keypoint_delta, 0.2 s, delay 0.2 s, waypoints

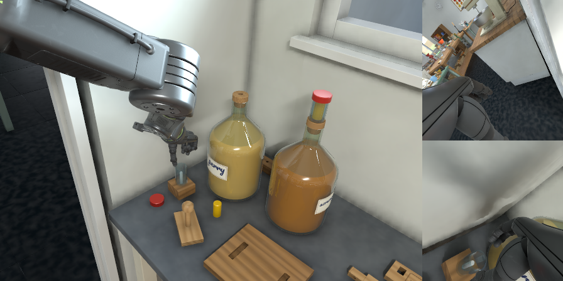R -71 581 757, 0 100 -1, 43 1 90, 47, tips 12 9 104, 20 69 105, 5 69 105, -8 33 56, -18 33 50. L -572 356 720, 0 100 0, -30 0 -95, 81, tips 13 10 103, 18 -89 104, 3 -90 105, -11 -90 102, -24 -88 86. Base. Camera 714, 2 57 82, 100 -3 0

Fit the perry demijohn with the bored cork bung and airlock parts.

R500501500498499496502499504t500500500i500500500m500501500r500500500l500500500 L500500500 B500500500
